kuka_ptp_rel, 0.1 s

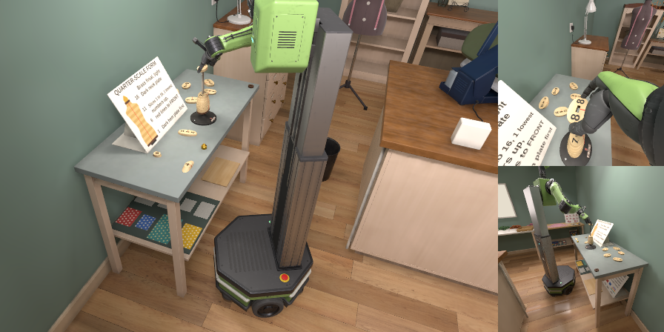R joints -31 54 134 -112 154, 279 -454 1064, 41 -28 -87, -48 -87 5, 39, tips 15 10 124, 15 84 125, 6 45 63, -10 43 56. Torso joints 893. Base. Camera 342 1166 1811, -15 -76 -64, -99 14 6

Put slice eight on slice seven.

PTP_REL {A1 -0.02, A2 -0.25, A3 -0.34, A4 0.39, A5 -0.11}
GRIP(24.2)
